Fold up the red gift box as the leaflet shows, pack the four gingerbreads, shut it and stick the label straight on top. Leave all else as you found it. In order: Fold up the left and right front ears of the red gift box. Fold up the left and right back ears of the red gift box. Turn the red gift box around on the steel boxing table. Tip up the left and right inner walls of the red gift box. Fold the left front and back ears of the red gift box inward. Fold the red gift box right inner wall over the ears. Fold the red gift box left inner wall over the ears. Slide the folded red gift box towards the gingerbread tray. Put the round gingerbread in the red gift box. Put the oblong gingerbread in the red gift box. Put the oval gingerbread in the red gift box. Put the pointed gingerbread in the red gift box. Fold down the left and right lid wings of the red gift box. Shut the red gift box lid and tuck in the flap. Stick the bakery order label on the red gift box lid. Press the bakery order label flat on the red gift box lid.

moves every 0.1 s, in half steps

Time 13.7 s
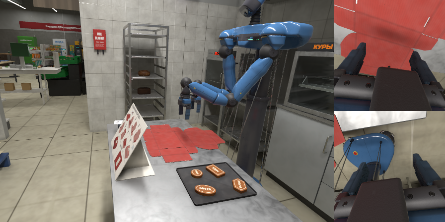C517 R566621655500600500466500594094e643582663 L532606567500600500466500594094e607573562

B517534465
B514529470
B512525475
B509520480
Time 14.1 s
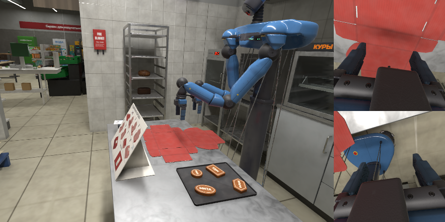C517 R568621649500600500476500597094e645582649 L525606564500600500476500597094e600573552

B507514486
B504508492
B502503496
hold
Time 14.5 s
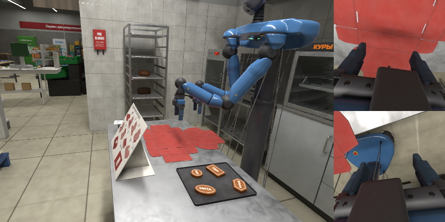C517 R568621647500600500479500598094e646582645 L523606563500600500479500598094e598573549

hold
hold
hold
hold
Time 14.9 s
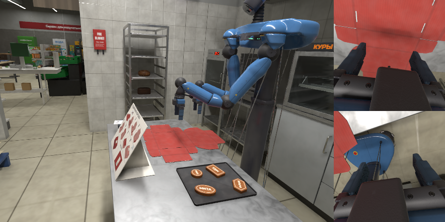C517 R568621648500600500479500598094e646582645 L523606564500600500479500598094e598573550

R462490481498500505493 L492498484502500508495
R423482467496500511486 L481496467503500514484
R407480461496500511500 L470494444503498510500
R406480460496500509487 L458490425503498501475
